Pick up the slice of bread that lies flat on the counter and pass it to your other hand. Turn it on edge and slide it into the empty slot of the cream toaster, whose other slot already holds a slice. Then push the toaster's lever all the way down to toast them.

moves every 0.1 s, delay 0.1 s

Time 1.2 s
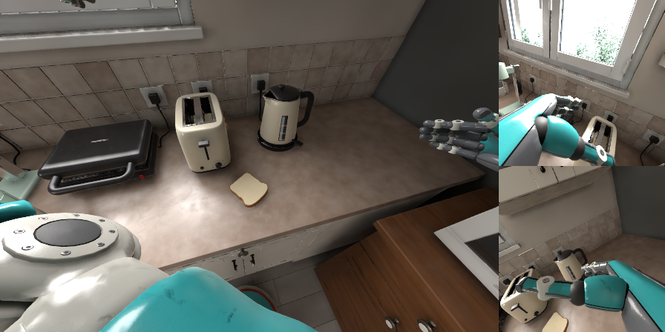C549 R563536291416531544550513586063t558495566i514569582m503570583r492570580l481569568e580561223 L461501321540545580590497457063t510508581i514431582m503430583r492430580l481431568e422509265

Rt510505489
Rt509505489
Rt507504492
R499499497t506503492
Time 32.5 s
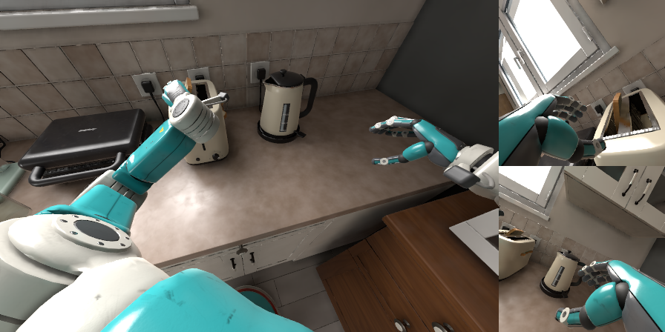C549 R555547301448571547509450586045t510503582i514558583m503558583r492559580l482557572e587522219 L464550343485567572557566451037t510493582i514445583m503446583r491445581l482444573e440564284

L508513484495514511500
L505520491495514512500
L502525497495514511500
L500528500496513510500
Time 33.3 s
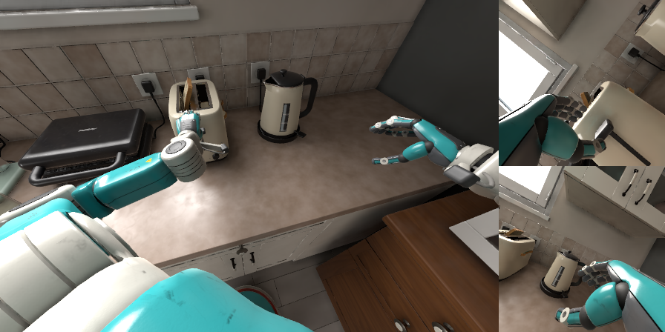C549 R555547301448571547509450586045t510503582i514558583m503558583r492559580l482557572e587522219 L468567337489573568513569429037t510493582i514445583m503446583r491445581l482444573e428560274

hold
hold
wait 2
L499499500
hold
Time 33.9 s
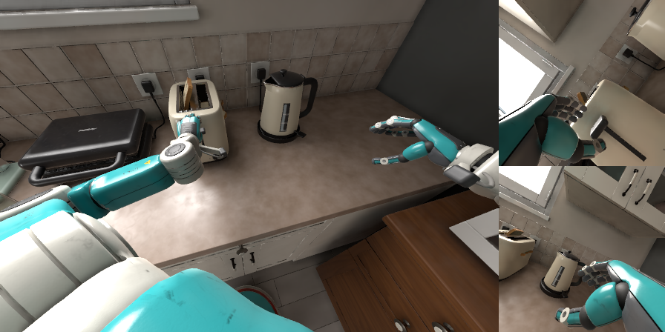C549 R555547301448571547509450586045t510503582i514558583m503558583r492559580l482557572e587522219 L468568338490573568510568428037t510493582i514445583m503446583r491445581l482444573e427559273

hold
L500499499
hold
hold
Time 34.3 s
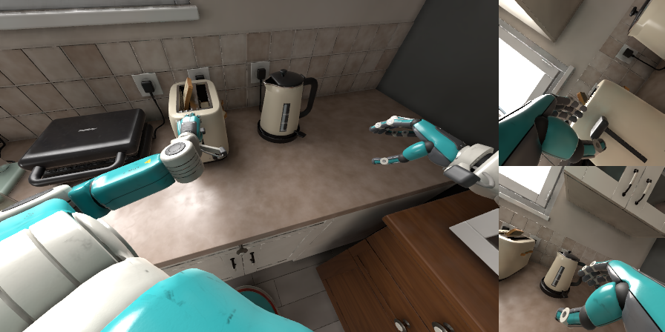C549 R555547301448571547509450586045t510503582i514558583m503558583r492559580l482557572e587522219 L468568338490573568510568428037t510493582i514445583m503446583r491445581l482444573e427559273

L499504498
L499510498
L500515498
L500517499
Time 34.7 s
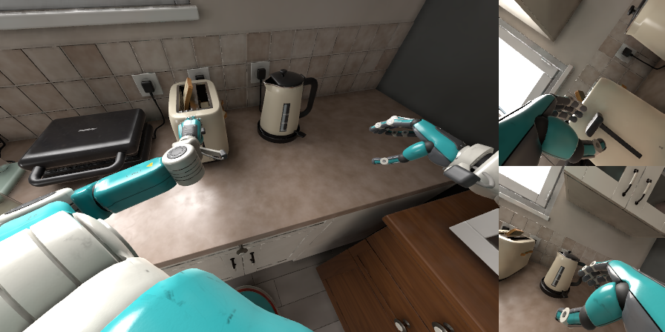C549 R555547301448571547509450586045t510503582i514558583m503558583r492559580l482557572e587522219 L468571338490573568510568428037t510493582i514445583m503446583r491445581l482444573e427560272

L500519499
L499521498
L499522498
L499522499
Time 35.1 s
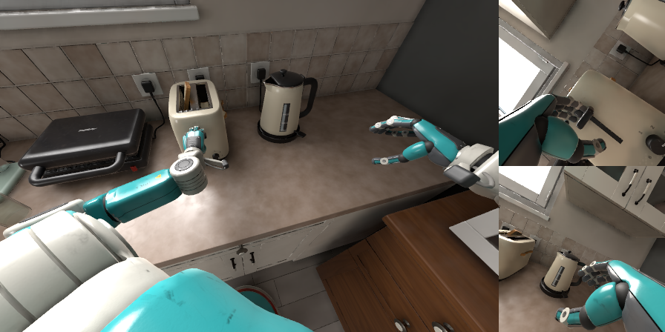C549 R555547301448571547509450586045t510503582i514558583m503558583r492559580l482557572e587522219 L468579338490573568510568428038t510493582i514445583m503445583r491445581l482444573e429564270

L499522499i500501500e506508498
L500521499i500502499m500501499
L499519499
L499515499
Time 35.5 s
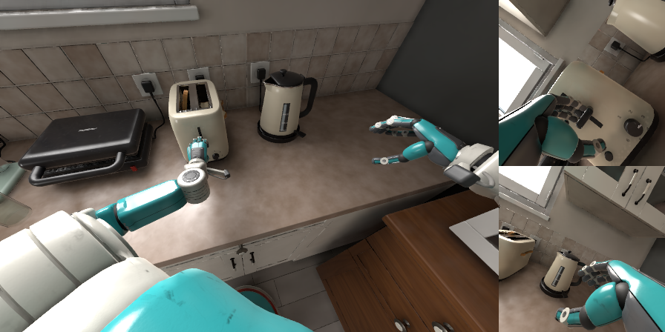C549 R555547301448571547509449586045t510503582i514558583m503558583r492559580l482557572e587522220 L468589338490573568510569428039t510493582i514444583m503444583r491445581l482444573e431568268

L500508499m500503500
Lm500501501
R499499498 Li500500501
L499499498
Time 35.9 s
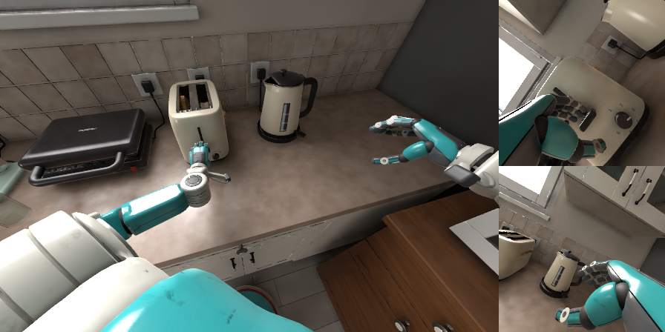C549 R555547301448571547509450586045t510503582i514558583m503558583r492559580l482557572e587522219 L468592338490573568510568428037t510493582i514446582m503446583r491445581l482444573e432570267

Lm500499500
hold
hold
L501497495
L503493490
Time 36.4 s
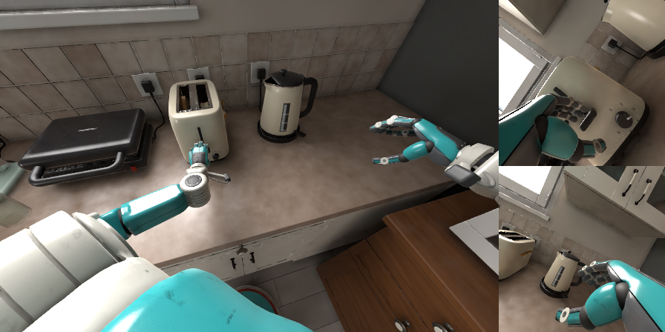C549 R555547301448571547509449586045t510503582i514558583m503558583r492559580l482557572e587522219 L468592338490573568510568428037t510493582i514446583m503445583r491445581l482444573e432570267

L507488482
L513483477
L523481476
L531481478e519515504
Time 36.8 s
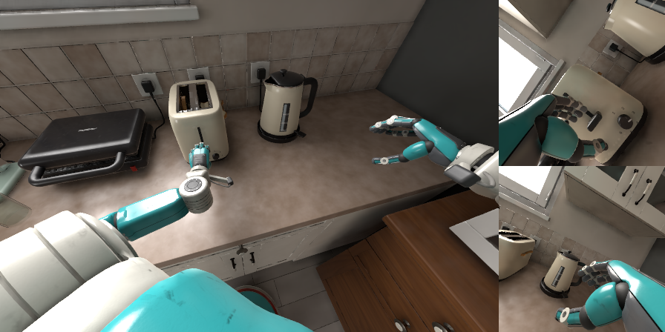C549 R555547301448571547509450586045t510503582i514558583m503558583r492559580l482557572e587522219 L470588333490573568510568428037t510493582i514446583m503445583r491445581l482444573e432570265

L533483481e524517506
L530484483e526517505
L522488487e522513504
L513492491
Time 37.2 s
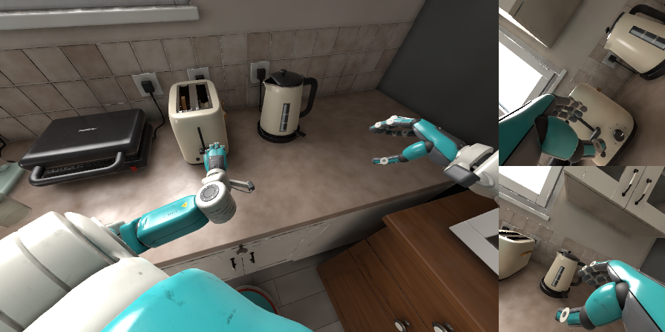C549 R555547301448571547509450586045t510503582i514558583m503558583r492559580l482557572e587522220 L484580323490573568510568428037t510493582i514446583m503445583r491445581l482444573e440577266

L505496495
hold
hold
hold
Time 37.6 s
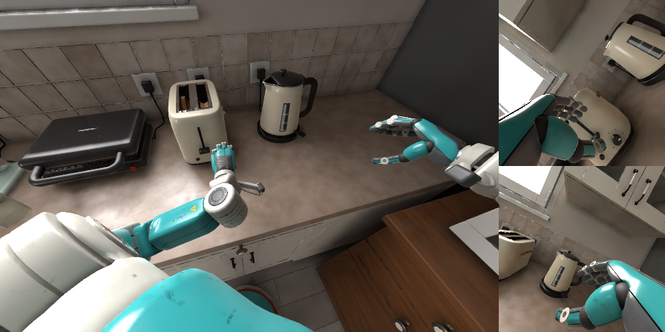C549 R555547301448571547509449586045t510503582i514558583m503558583r492559580l482557572e587522219 L488578321490573568510568428037t510493582i514446583m503445583r491445581l482444573e444579267

hold
L499501500
hold
hold
hold
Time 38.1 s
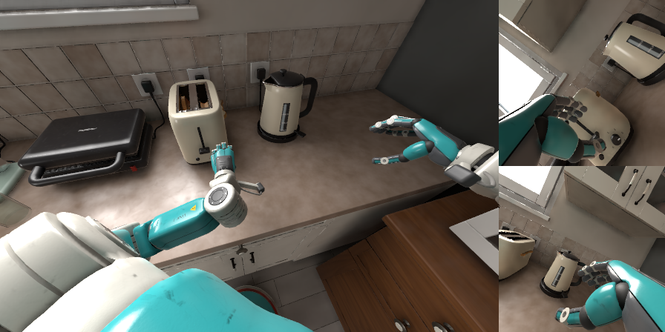C549 R555547301448571547509449586045t510503582i514558583m503558583r492559580l482557572e587522219 L488578322490573568510568428037t510493582i514446583m503445583r491445581l482444573e444578267

hold
hold
hold
hold
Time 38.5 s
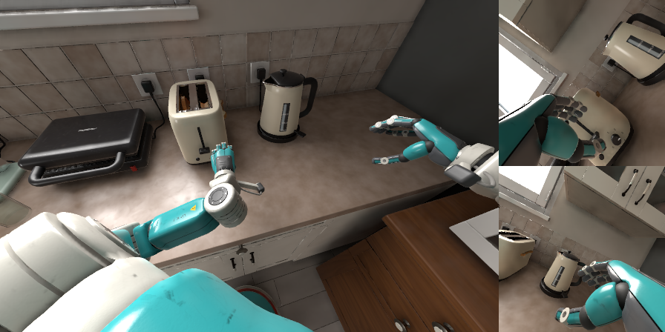C549 R555547301448571547509449586045t510503582i514558583m503558583r492559580l482557572e587522219 L488578322490573568510568428037t510493582i514446583m503445583r491445581l482444573e444578267

hold
hold
hold
hold
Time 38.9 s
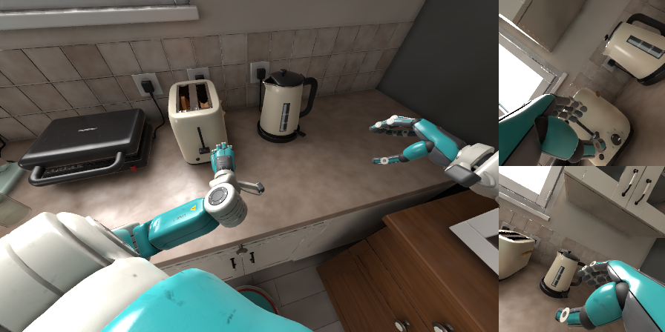C549 R555547301448571547509449586045t510503582i514558583m503558583r492559580l482557572e587522219 L488578322490573568510568428037t510493582i514446583m503445583r491445581l482444573e444578267

done
